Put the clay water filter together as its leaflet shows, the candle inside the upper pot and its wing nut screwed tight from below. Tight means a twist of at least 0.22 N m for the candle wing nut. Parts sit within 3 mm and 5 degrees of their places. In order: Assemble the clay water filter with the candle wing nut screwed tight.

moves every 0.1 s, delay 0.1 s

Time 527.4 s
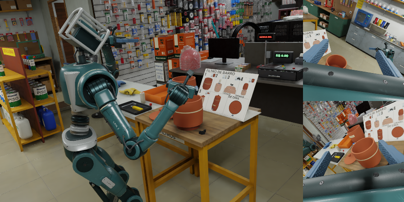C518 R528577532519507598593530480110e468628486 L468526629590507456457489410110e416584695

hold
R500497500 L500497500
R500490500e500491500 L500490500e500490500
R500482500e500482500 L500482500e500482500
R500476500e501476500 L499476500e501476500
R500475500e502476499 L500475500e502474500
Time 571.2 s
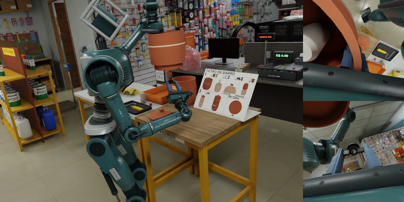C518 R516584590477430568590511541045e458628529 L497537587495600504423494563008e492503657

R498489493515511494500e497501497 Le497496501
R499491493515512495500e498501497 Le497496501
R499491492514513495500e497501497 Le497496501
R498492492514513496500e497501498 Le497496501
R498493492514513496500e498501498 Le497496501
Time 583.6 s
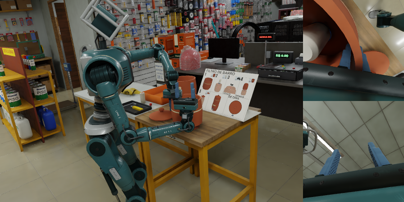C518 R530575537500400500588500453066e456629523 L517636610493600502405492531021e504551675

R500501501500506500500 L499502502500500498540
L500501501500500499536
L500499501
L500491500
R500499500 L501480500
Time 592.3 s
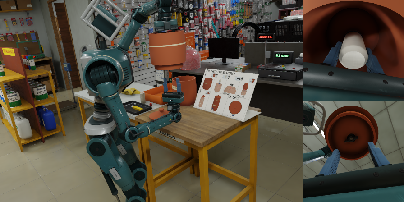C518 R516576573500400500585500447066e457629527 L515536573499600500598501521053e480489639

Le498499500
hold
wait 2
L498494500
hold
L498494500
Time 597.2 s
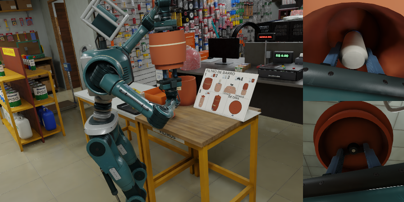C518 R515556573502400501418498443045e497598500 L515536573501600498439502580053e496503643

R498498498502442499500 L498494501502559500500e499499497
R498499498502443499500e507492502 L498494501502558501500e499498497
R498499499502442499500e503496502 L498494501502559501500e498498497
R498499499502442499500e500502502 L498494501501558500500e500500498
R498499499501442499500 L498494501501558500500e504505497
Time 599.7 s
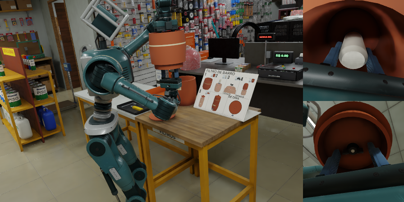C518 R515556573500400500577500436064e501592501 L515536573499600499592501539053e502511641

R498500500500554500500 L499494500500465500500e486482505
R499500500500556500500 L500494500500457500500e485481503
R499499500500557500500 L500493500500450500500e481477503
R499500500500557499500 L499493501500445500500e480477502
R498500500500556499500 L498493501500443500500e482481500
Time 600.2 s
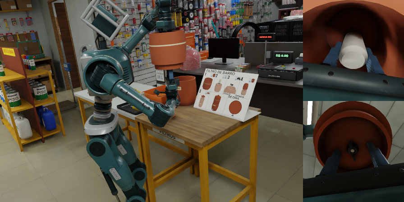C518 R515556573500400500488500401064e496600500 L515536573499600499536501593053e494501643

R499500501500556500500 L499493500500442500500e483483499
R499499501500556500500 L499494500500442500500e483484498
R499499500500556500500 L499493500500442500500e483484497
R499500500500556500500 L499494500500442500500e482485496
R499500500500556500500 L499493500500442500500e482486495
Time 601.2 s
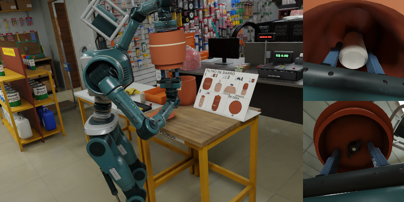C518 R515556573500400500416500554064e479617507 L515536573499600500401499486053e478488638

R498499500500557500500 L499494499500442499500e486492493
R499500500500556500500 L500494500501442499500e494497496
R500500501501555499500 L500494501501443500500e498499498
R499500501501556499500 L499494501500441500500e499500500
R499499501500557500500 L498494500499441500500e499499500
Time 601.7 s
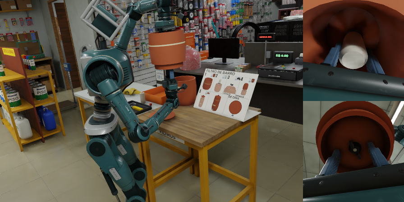C518 R515556573500400500502500600064e469624515 L515536573500600500463500407053e474486637

R499500500500557500500 L499494500499442500500e500500500
R499500499500556499500 L499494500500442501500e499499499
R499500500501556499500 L499494500500442501500e498499497
R499499500501556500500e483505523 L499494500500442501500e498499498
R499500500500555500500e490503512 L499494500500442500500e499500500
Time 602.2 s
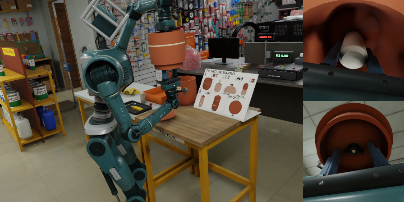C518 R515556573500400500586500551064e458628527 L515536573500600500561500421053e474485636

R499500500500556500500e496501504 L499494501500441500500e500500500
R499499500500557499500e500500501 L499494500500441501500e495497497
R499499500501556499500e502500499 L499494500500448501500e489494493
R498499500501556499500e502500498 L499494500500468500500e490495493
R499500500500551499500e500500499 L498494500500488499500e494497497
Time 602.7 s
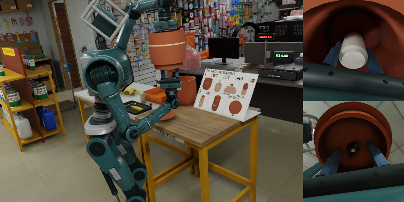C518 R515556573500400500589500454064e457628528 L515536573500600500600500500053e471484634

R499500500500532500500 Le498499500
R499500501500512500500e500500500
hold
hold
R499498500500499500470
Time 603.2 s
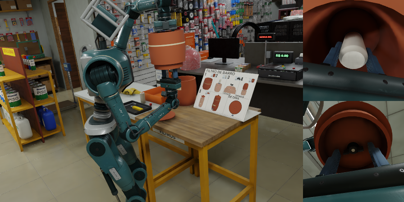C518 R515556573500400500572500431064e457628528 L515536573500600500600500502053e471484634

R498497500
hold
L499494500500499500500
hold
R499500500500497500500 L499494500500503500500
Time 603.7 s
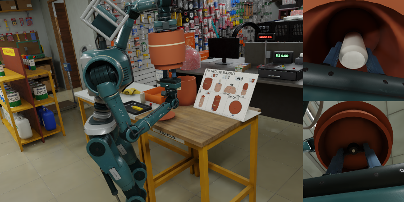C518 R515555573500400500573500431045e457628528 L515536573500600500600500502053e471484634

R499499500500479500500e500500501 L499494500500522500500
R499498500500459500500e501499499 L499494500500542500500
R499498500500447500500 L499494501500552500500
R499498500499446500500 L499495501500553500500
R499498500499447500500 L499495501500553500500
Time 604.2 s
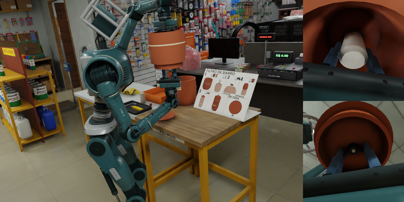C518 R515555573500400500600500492045e460628524 L515535573500600500579500439053e478488638

R499498500500446500500 L498495501500555499500e516511507
R499498500500446500500 L498495501500555499500e514511506
R499498499499447500500 L499496501500553500500e514511504
R499498499499446500500 L499496501500554500500e515512504
R499498499500446500500 L499496501501554500500e514512503
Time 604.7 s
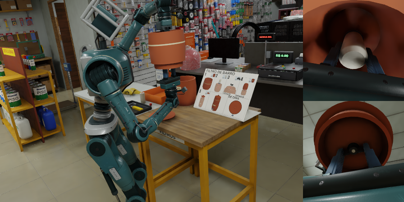C518 R515555573500400500562501579045e471623513 L515535573500600499493499400053e486494642

R499498499500447500500 L498495501501553499500e513512501
R499497499500447500500 L498495501501554499500e513513501
R499497499500446500500 L499495502501554499500e512513500
R499498499501446500500 L499496502501554500500e511512499
R498498498501446500500 L499496502501554500500e510511499
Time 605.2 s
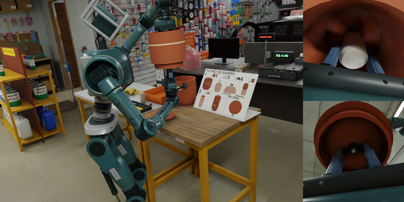C518 R515555573501400501470501595045e481616505 L515535573500600498414499449053e494501643

R498497498501446500500 L499496502501554499500e504504499
R498497498501447500500 L499495502501554499500e502503499
R498497498502446499500 L499495502502554499500e498499498
R498497498502446499500 L499496502502555499500e499499498
R498497498501447499500 L499496501502554498500e498498498
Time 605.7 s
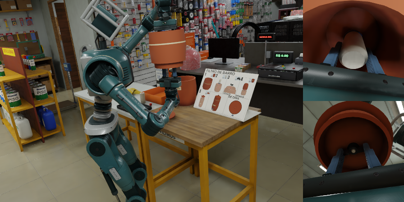C518 R515555573501400501404499529045e490607501 L515535573499600498409500542053e496503643

R498497498501446499500 L498496501502555499500e497497499
R498497499501446499500 L499495502502554499500e498498498
R497497499501445499500 L498495502502555500500e497497498
R497498499501450498500 L498496502502550500500e500500498
R497498498501468498500 L498496501502532500500e500500497
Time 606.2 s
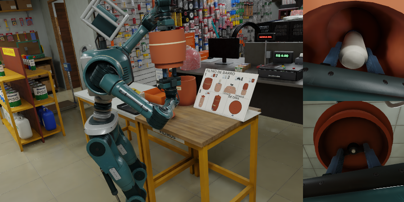C518 R515554573502400501421498439045e496599499 L515535573500600498482502598053e496503643

R498498498501487498500 L499496501502513501500e500500497
Le499499498
L498495502502501500500
hold
R497497499
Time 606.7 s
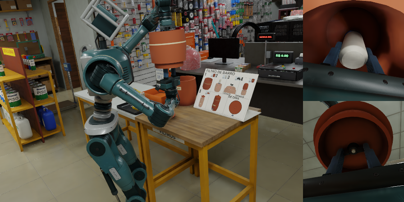C518 R515554573502400502428498431045e497598499 L515535573500600498494502600053e496504643

hold
R498498499502499498500 L498496502502501501500
R498498499502497498500 L498496502502503501500
R497498499502495498500 L498496501502505501500
hold
hold
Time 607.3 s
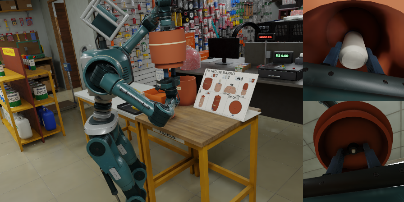C518 R515554573502400501430498428045e497598500 L515535573500600498497502600053e496504643

hold
R497497498501498498521
hold
R498498499
R499500501501500499500
L498494500500500499500
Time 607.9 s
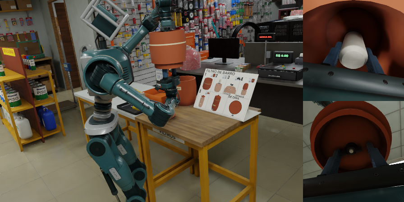C518 R515554573500400501432499427066e497598500 L515536573499600500498500600053e497504642

hold
hold
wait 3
R499500500
R499505500
R499513500
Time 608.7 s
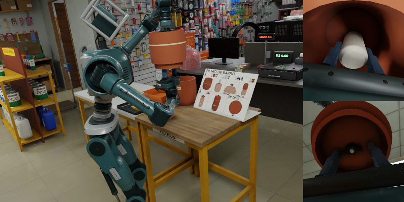C518 R515554573500400500432500427066e497598500 L515536573500600500498500600053e496504642

R499530500
R500544497500501501500
R506543484500503505500e479523496
R514532469500505510500e471522482 L499494501
R519521457500507514500e469515470 L500494506500498500500e494494507
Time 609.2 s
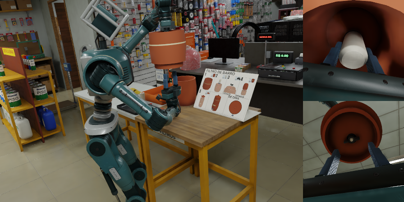C518 R517571569505400500430496429066e488607498 L515536574500600500498500600053e496504642

R522513451500508516500 L502493515500494500500e490490515
R523510450501509517500 L506494530500489500500e490493526
R523510450501509517500 L509494542500485500500e490498534
R523510449500509518500 L512494549500482500500e490502539
R523510449500509517500 L512494550501481500500e489503538
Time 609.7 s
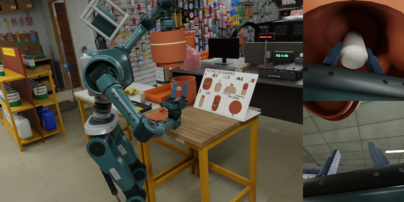C518 R530579543534406498424474440066e476605479 L518536587499600499480501598053e492503657

R523511449501509517500 L511494549501481500500e488504536
R523511447501509517500 L511495550501481500500e486506536
R523511448500509518500 L511497551500481500500e485507535
R522511449500509517500 L511500550500481500500e486509533
R522512448501509517500 L511504549501481500500e486511531
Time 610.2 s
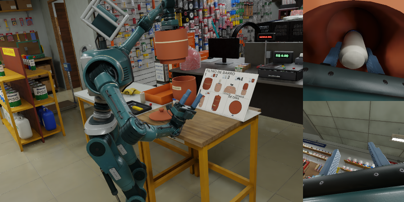C518 R543585516561421491428450453066e467596465 L524537614500600500448500585053e485507676

R521512449501509516500 L511508549501482500500e486513529
R517510458501508514500 L511512549501482500500e486516529
R512507470500506510500 L511516549500482500500e486517527
R505503485500503506500 L511518547500482500500e486517525
R501501494 L511519546500482500500e487517522
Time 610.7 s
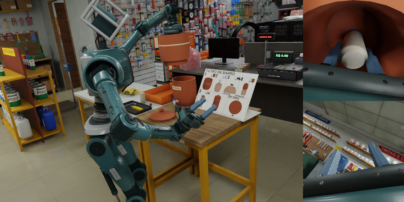C518 R553590496576437482436433462066e463590458 L530546640500600500422500563053e478516691

L511518546501482500500e488517520
L511519547501482500500e488517518
L510519546500482500500e488516516
L510519546500482500500e489516514
L511518546500482500500e491514511
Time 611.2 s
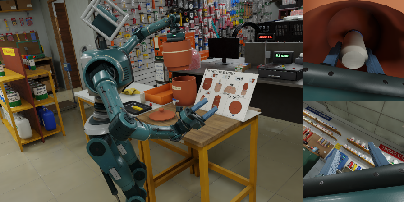C518 R553590495577438482437433462066e463589458 L536560665500600500406500534053e471526700

L511518546501482500500e492512509
L511519546501482500500e495511507
L510519545501483500500e497510505
L510518545500483500500e499509503
L511518545500482500500e502508501
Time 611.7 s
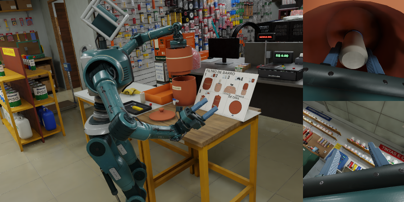C518 R553590495577438482437433462066e463590458 L541573690500600501400500502053e469533704

L511516543501483500500
L509514538501485500500
L507508527501489499500
L504502516501494499500
L502495505500498499500
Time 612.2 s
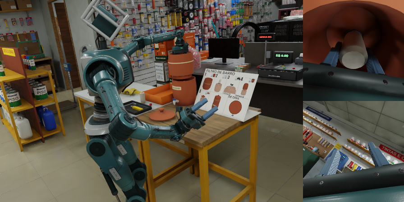C518 R553590496577438482437433462066e463590458 L546584710499600501403500475053e471536704

L501492499500500500500
L500491496500500500500
hold
L499493498
hold
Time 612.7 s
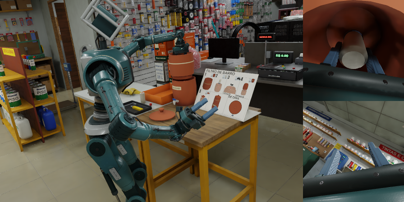C518 R553590496577438482437433462066e463590458 L546585711499600501403499474053e472536704

hold
R499500498 L499492497
L499491497
R499500498
hold
hold
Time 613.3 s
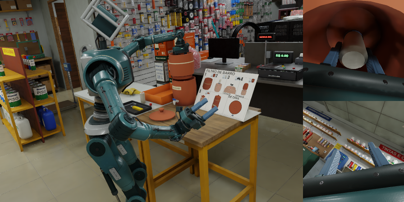C518 R553590495577438482437433462066e463590458 L546584711499600501403499474053e472536704

L500494498
L502495497
L504497496501500500500
L505499496
L503502497
L500504498
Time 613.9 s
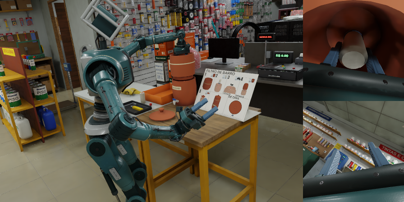C518 R553590495577438482437433462066e463590458 L548586710499600501403499474053e474537703

L498505498
L498505499
L499505499
L499505499
L499503498
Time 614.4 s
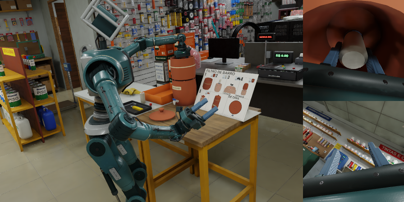C518 R553590495577438482437433462066e463590458 L548593710499600501403500474053e473539703

L499500499
hold
hold
hold
hold
L499504499500500500517
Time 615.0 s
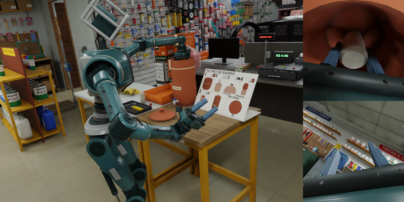C518 R553590495577438482437433462066e463590458 L548594710499600501403500474053e474539703

hold
hold
hold
hold
hold
hold
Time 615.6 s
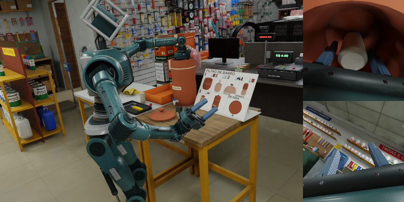C518 R553590495576438482437433462066e463590458 L548595709499600501403500474070e473540703

hold
L500498500
L500490500
L500479500
L500464500
L500453499
L499448496500499500500
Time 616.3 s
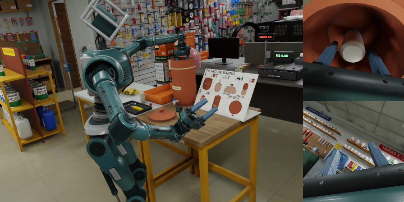C518 R553590495576438482437433462066e463590458 L548584709499600501403500474070e474536702

L498451491500497499500e501479493
L494464476498491498500
L489479460497486498500
L486491452497483498500
L487495451497483497500
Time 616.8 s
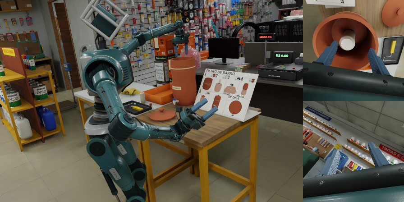C518 R552590495576438482437433462066e463589458 L545565697502600499408502460070e471530702

L489498461497486498500
L492498472497490498500
L496500485
L499500495499498500500
hold
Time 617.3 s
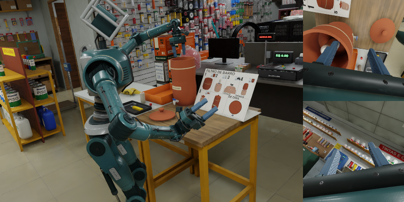C518 R552590495576438482437433462066e463589458 L541564682507600497417504444070e468530704

hold
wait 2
L501501500
L501502501
hold
hold
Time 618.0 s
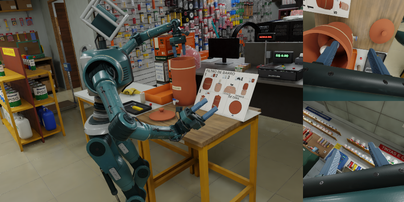C518 R553590495576438482437433462066e463589458 L542565682506600496417503444070e468530703

hold
B499501502
B494506510
B486514522
B478522534
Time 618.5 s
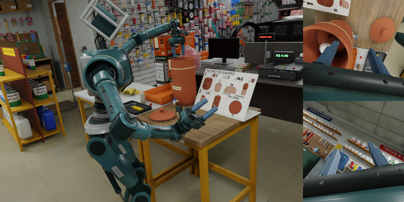C518 R553591500577438484438433460066e463589461 L537565687506600497419503442070e462530707

L498500503 B472527542
B471528544
B475525539
B482518528
B491509515
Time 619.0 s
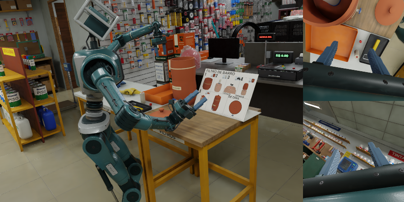C518 R548590532578438495444433452066e466589480 L506565715507600497428503431070e431530723

hold
hold
hold
hold
hold
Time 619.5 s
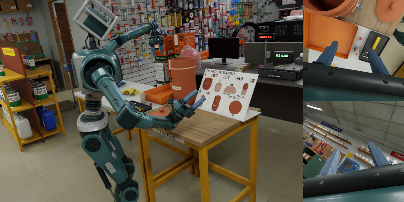C518 R548590533578438496444433451066e466589481 L505565716507600497428503430070e429530724

hold
hold
L498508492499497499496
L496518483499494498500
L495529472498491497500
L494536465498488496500
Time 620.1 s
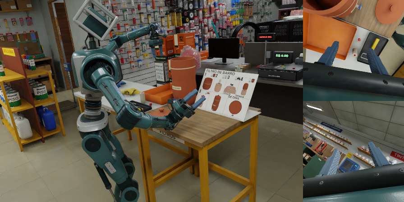C518 R548590533578438496444433451066e466589481 L504570711509600497432504426066e427533725

L493541461497487495500
L492542460497487495500
L492541461497486495500
L493540461497486495500e500506501
L493540461496487495500e504505500
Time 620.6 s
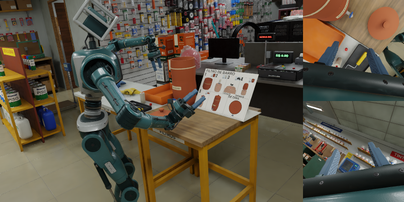C518 R548590533578438496444433451066e466589481 L501591691518598496452505412066e424539727

L492540461496487495500e508504499
L492540462497487495500
L493541461497486496500
L493541461497486496500
L493540461497487495500
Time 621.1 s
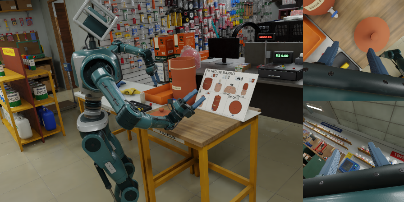C518 R548590533578438496444433451066e466589481 L497612670527596497475504403066e434542725

L492540462497487495500
L493539464497487495500
L494533469497489496500
L496523478497492497500e524514486
L498512488498495498500e514506491
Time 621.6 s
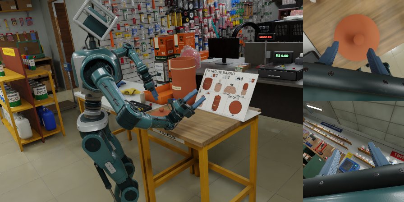C518 R548590533579438495444433451066e466589481 L494631652535594499496500400066e452550718

Le505503496
hold
hold
hold
hold
